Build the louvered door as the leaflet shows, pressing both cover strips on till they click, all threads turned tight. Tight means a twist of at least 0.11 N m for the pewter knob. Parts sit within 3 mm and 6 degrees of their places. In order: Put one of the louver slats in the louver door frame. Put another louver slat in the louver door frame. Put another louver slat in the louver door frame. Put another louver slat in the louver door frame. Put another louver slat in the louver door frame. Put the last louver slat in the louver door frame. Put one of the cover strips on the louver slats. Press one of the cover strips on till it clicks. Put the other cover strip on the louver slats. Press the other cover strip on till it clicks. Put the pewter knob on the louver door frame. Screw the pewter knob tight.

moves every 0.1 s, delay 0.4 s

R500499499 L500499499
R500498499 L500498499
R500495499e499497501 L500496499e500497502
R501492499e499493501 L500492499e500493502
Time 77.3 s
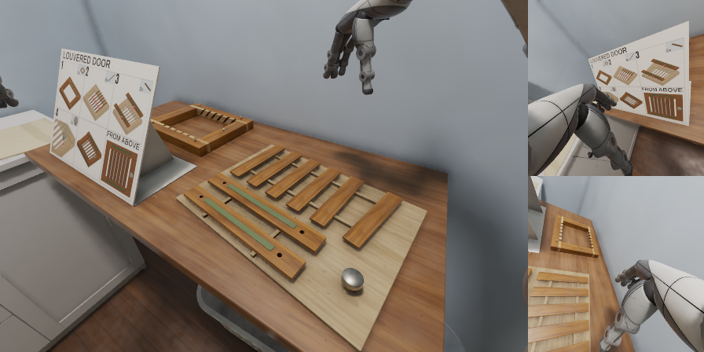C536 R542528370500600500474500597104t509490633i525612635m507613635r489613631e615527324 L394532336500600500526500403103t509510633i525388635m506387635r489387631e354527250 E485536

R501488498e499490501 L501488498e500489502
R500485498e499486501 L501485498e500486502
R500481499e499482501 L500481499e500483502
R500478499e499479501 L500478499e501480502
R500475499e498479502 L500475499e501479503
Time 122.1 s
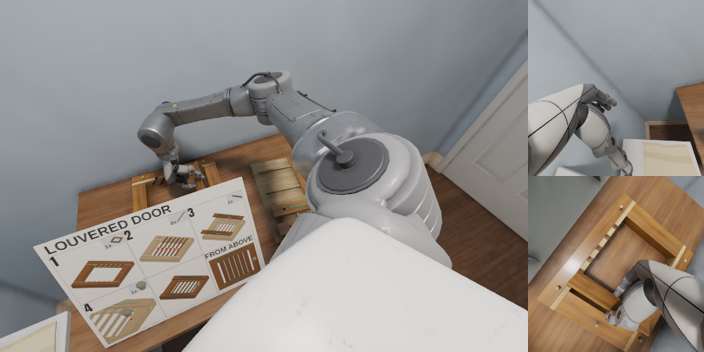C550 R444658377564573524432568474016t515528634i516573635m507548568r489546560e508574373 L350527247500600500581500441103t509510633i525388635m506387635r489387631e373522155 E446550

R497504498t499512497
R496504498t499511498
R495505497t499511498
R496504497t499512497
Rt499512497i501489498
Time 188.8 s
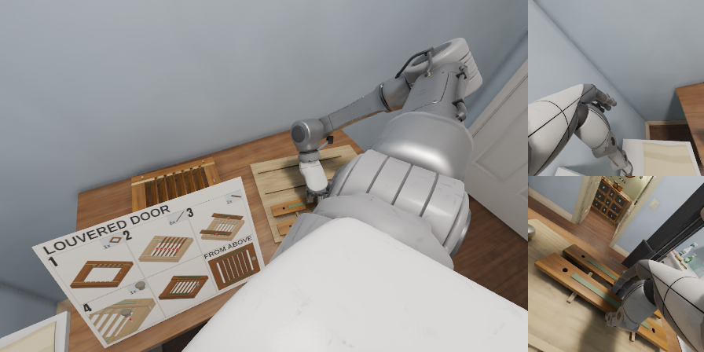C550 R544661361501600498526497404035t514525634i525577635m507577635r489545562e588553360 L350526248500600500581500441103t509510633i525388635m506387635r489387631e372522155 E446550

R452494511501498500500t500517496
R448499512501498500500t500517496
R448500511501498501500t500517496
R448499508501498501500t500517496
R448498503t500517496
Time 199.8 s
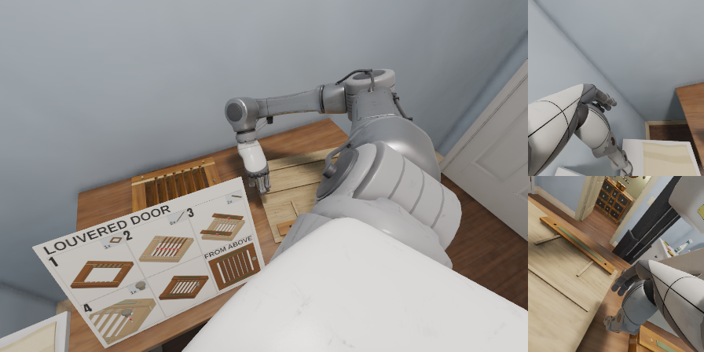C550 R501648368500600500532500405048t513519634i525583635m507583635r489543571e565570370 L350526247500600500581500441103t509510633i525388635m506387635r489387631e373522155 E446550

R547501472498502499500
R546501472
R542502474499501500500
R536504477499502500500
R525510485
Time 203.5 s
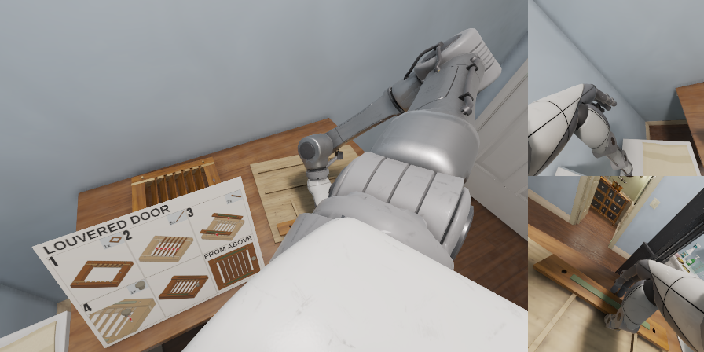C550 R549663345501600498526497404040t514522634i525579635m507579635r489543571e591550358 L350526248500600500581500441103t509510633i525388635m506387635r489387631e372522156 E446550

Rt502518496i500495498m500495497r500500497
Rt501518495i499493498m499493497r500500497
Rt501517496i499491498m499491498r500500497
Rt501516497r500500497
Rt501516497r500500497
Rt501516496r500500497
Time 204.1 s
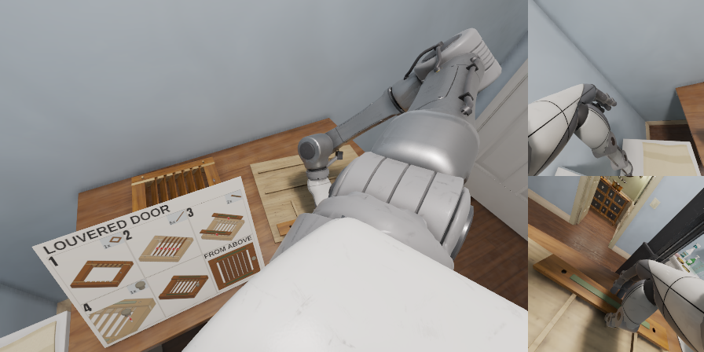C550 R549663345501600498526497404036t514525634i526577635m507577635r489543569e591550358 L350526248500600500581500441103t509510633i525388635m506387635r489387631e372522156 E446550

Rt501517496r500501497
R500497499t501517496r500501497
R500493499t501517496
R501487499t501517496r500501498
R501482499t501517496
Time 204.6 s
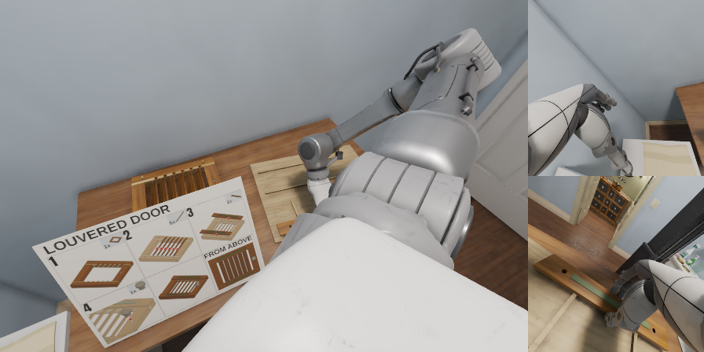C550 R549663345501600498526497404035t514525634i525576635m506576635r489543565e591550358 L350526248500600500581500441103t509510633i525388635m506387635r489387631e372522156 E446550

R499476500500502500500t501517496r500501499
R498468503500504500500t501517496r500502499
R496470509500511500500t501517496
R493483517500519500500t501517496
R491495523500525500500t501517496
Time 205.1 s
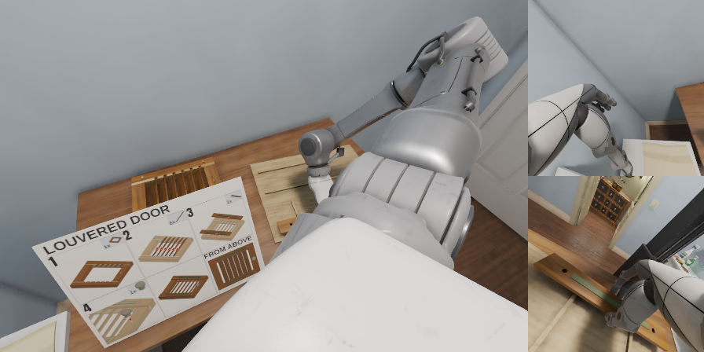C550 R549658345501600498526498404035t514525634i525576635m506576635r489545561e591545358 L350526248500600500581500441103t509510633i525388635m506387635r489387631e372522155 E446550

R490499525500527500500t501517496
R490500525501527500500t501517496
R490500525501527501500t501517496
R489499524501528501500t501517496
R489499524502528500500t500517496
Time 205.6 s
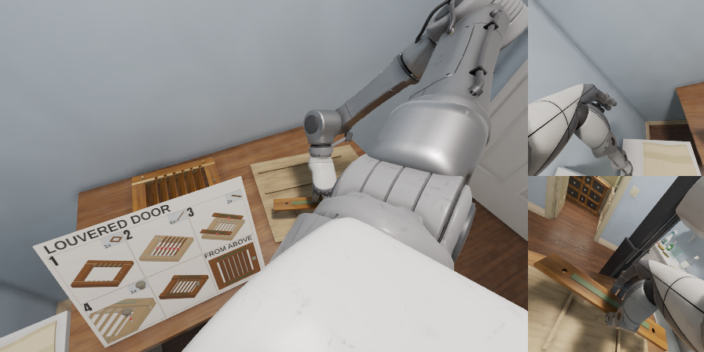C550 R546647353501600497500497400035t514525634i525576635m506576635r489547560e588531358 L350527248500600500581500441103t509510633i525388635m506387635r489387631e373522156 E446550

R489499525502527500500t500517496
R489499525501527500500t500517496
R489499525501528500500t500517496
R489499525502528500500t500517496
R488499524502528500500t500517496
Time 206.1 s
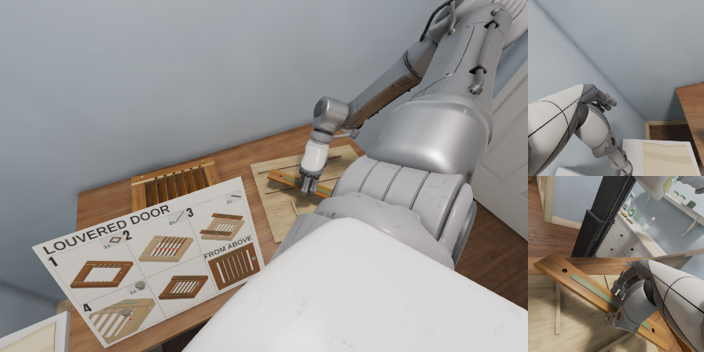C550 R540647365500600498456498410035t514525634i525576635m506576635r489547560e588531358 L350526248500600500581500441103t509510633i525388635m506387635r489387631e372522155 E446550

R486499523501527500500t500517496
R484499522501527500500t500517496
R480499522502528501500t500517496
R475499521502528501500t500517496
R470499520501528500500t500517496
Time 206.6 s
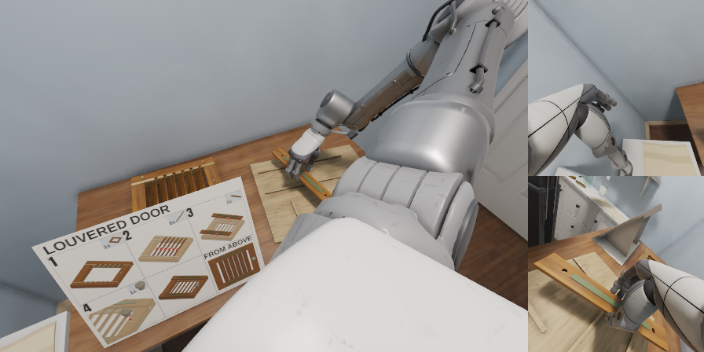C550 R533647380501600499415500448035t514525634i525576635m506576635r489547560e588530357 L350526248500600500581500441103t509510633i525388635m506387635r489387631e372522155 E446550

R466499518501527500500t500517496m500492497
R464498518502527501500t500517496
R462498518501528501500t500517496
R461498518501528501500t500517496
R459497517502527501500t500517496
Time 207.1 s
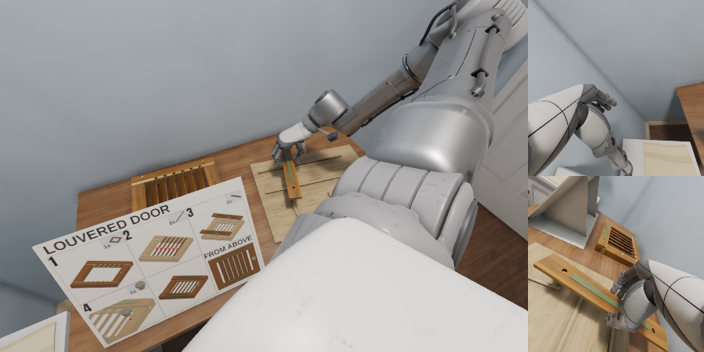C550 R521647393501600499400501496035t514525634i525576635m506576635r489547560e589533358 L350526248500600500581500441103t509510633i525388635m506387635r489387631e372522155 E446550

R458498516501527500500t500517496
R453498513501527500500t500517496
R444498507501526500500t500517496
R437499499502523500500t500517496
R433499491502519500500t500517496
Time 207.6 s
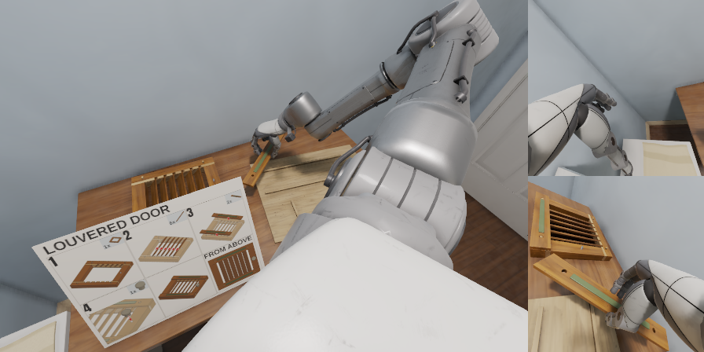C550 R501647403500600500411500546035t514525634i526576635m507576635r489547560e584540363 L350526248500600500581500441103t509510633i525388635m506387635r489387631e372522155 E446550

R431498485502515501500t500517496
R431498482502511501500t500517496
R432498480502509501500t500517496
R432498480502509501500t500517496
R435498480502509500500t500517496
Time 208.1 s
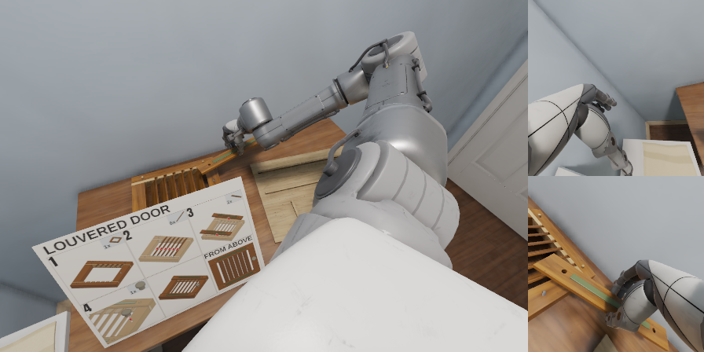C550 R472647406500600500440500580035t514525634i526576635m507576635r489547560e567557371 L350526247500600500581500441103t509510633i525388635m506387635r489387631e373522155 E446550

R441499481502509500500t500517496
R451501485501507501500t500517496
R462505491501505501500t500517496i499492499e457514492
R475510497501503501500t500517496e469510493
R486514501t500517496
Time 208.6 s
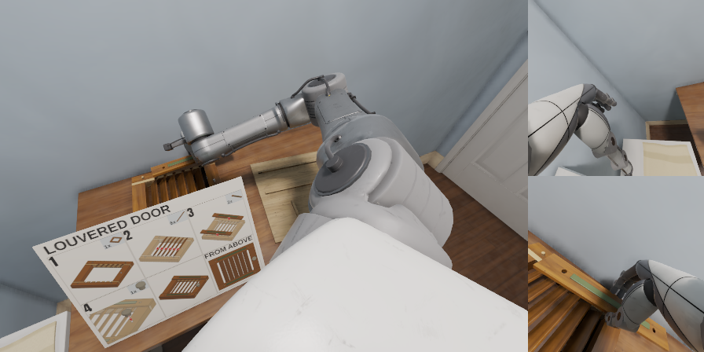C550 R440647399499600501454498589035t514525634i526576635m507576635r489547560e537578374 L350526247500600500581500441103t509510633i525388635m506387635r489387631e373522155 E446550

R494512502t499517496
R499506501t499517496
Rt499517496
Rt499517496
Rt499517496
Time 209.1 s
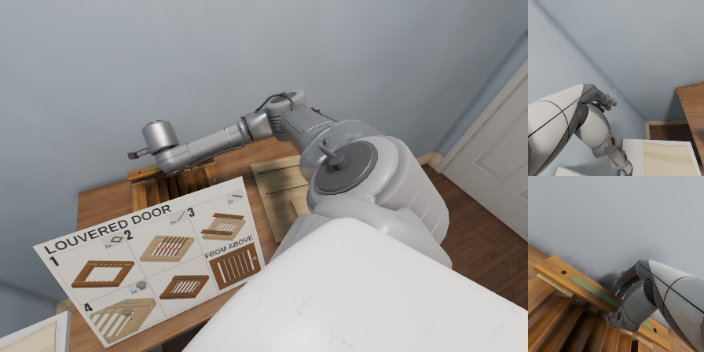C550 R419652395499600503464497593035t514525634i525576635m507576635r489547560e518586371 L350527247500600500581500441103t509510633i525388635m506387635r489387631e373522155 E446550

Rt499517496
Rt499517496
Rt499517496
Rt499517496
Rt499517496
R501498500t499517496m500492498
Rt499517496
Rt499517496
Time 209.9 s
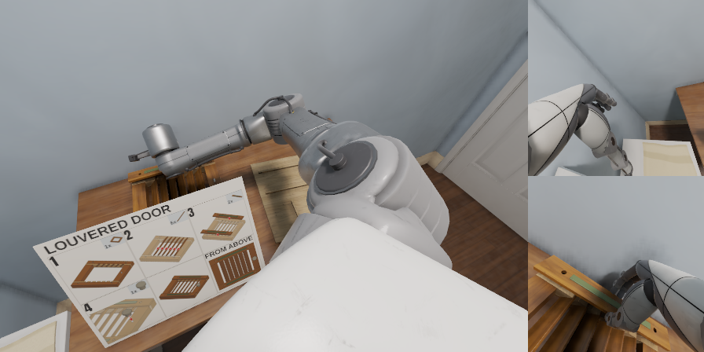C550 R419654395498600503464497593035t514525634i525576636m507576635r489547560e517587370 L350526247500600500581500441103t509510633i525388635m506387635r489387631e373522155 E446550

R501499500t499517496
Rt499517496
Rt499517496
Rt499517496
R502503500500501500500t499517496
R502506501t499517496
R502506501t499517496
R502504500500500501500t499517496
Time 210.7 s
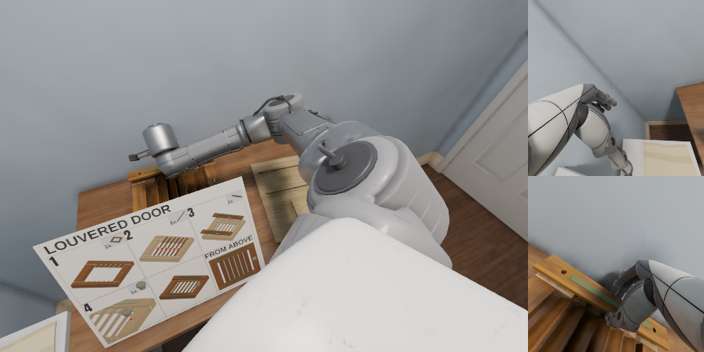C550 R419654395498600503464497593035t514525634i525576636m507576635r489547560e517587370 L350526247500600500581500441103t509510633i525388635m506387635r489387631e373522155 E446550

R501503499t499517496
R501502499t499517496
R501502499t499517496
R501502499t499517496
R501501500t499517496
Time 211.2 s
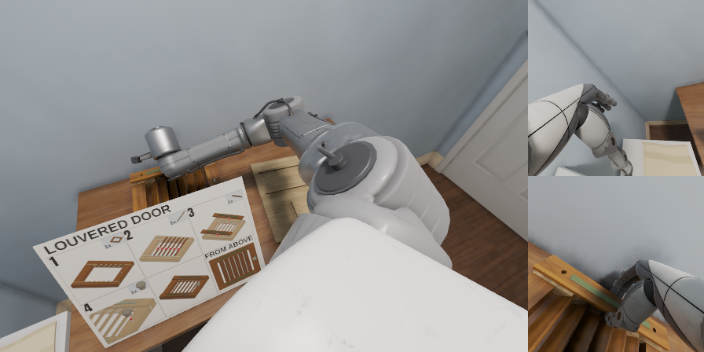C550 R419657396498600503465497594035t514525634i525576636m507576635r489547560e518588370 L350527247500600500581500441103t509510633i525388635m506387635r489387631e373522155 E446550

Rt499517496
Rt499517496
Rt499517496
R501500499t499517496i499492498
R502499498t499517496
R503499497t499517496
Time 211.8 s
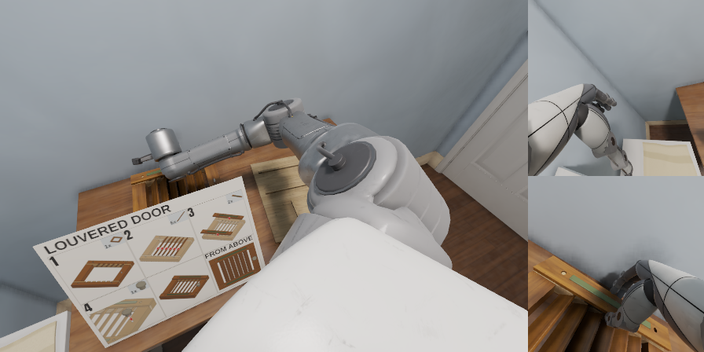C550 R419658396498600503465497594035t514525634i525576636m507576635r489547560e517589369 L350526247500600500581500441103t509510633i525388635m506387635r489387631e373522155 E446550

R502499499t499517496
R501499501t499516496i499491498
R500498502t499516496
R500498502t499516496
R500498500t499517496
R501499499t499518496i499493498
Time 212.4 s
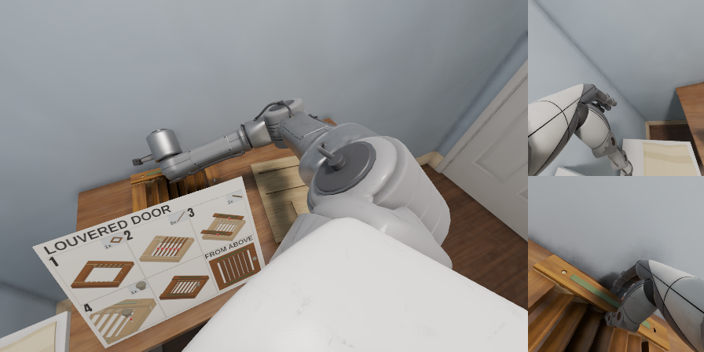C550 R419658395498600503465497594035t514525634i525576635m507576635r489547560e518589369 L350527247500600500581500441103t509510633i525388635m506387635r489387631e373522155 E446550

R501499497t499518496
R502499497t499518496
Rt499518496
R501499500t499517496i499491498
R500499502t499516496
R500498502t499516496
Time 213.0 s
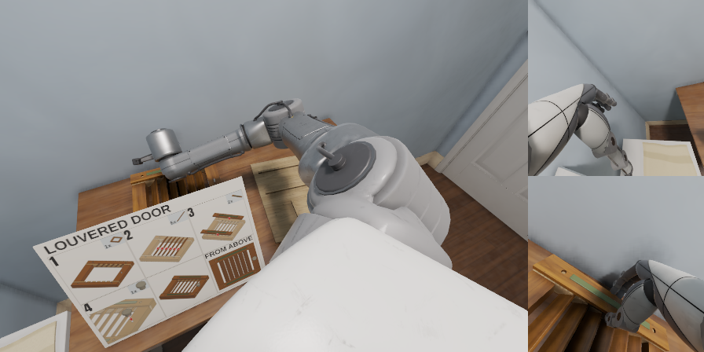C550 R419658396498600503465497594035t514524634i525576635m507576635r489547560e517590369 L350526247500600500581500441103t509510633i525388635m506387635r489387631e373522155 E446550

Rt499517496i499492498
R501499499t499518496
Rt499518496
Rt499518496
Rt499518496
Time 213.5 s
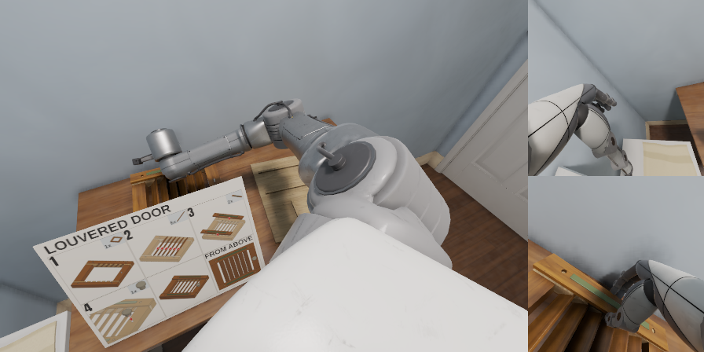C550 R419658396498600503465497594035t514524634i525575635m507576635r489547560e517590369 L350526247500600500581500441103t509510633i525388635m506387635r489387631e373522155 E446550

Rt499518496
Rt499513497i500494499m500494498
R501500499t500504499i500498499m500498499
Rt500499500i500501500m500501500
hold
Rt500499500i500501500m500501500
Ri500501500m500501500
Rt500497500i500503500m500503500
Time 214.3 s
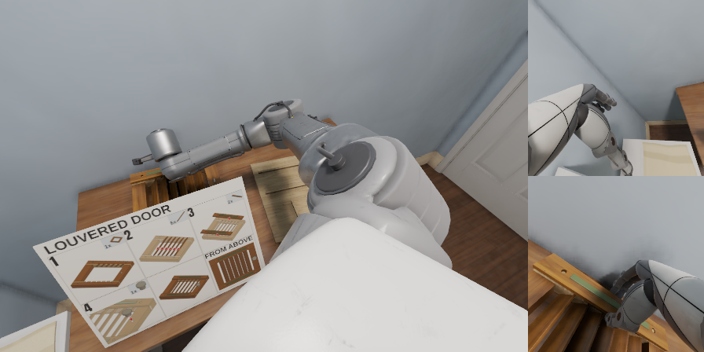C550 R419658396498600503465497594036t514524634i525576635m507576635r489547560e517590369 L350526247500600500581500441103t509510633i525388635m506387635r489387631e373522155 E446550

Rt499496500i500505500m500506500r500499503
Rr500497506
Rt500498500r500497507
Rr500498507
Rr500499505
R501497499
